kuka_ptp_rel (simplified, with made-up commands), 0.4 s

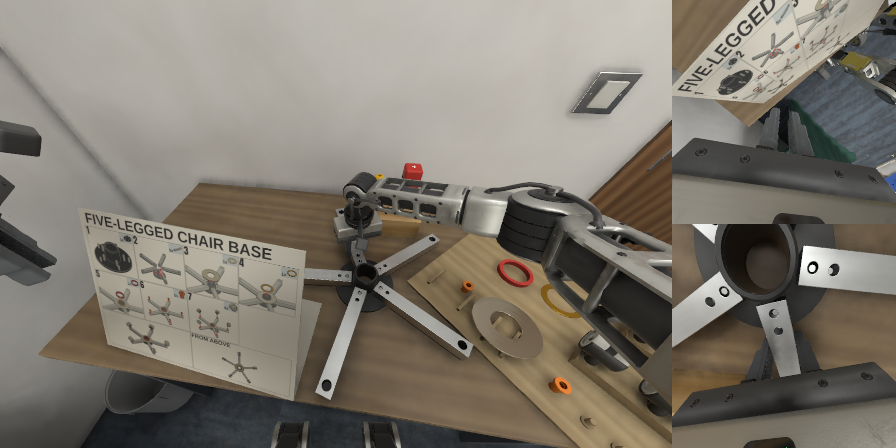R joints 71 14 -93 68 -104 76 -138, 498 -52 30, 0 0 -100, -24 97 0, 30. L joints 105 94 -81 131 -74 109 -23, 269 360 300, 0 -1 -100, -89 -46 0, 14. Torso joints 434. Base. Head 0 46. Camera 121 0 528, 69 0 -72, 0 -100 0

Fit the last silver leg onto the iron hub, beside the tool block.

R: PTP_REL {A1 -0.69, A2 -0.63, A3 -0.30, A4 -1.53, A5 -0.20, A6 -0.84, A7 -0.70}
R: GRIP(0.5)
L: PTP_REL {A1 -0.04, A2 -0.12, A3 -0.04, A4 -0.14, A5 -0.04, A6 -0.01, A7 -0.02}
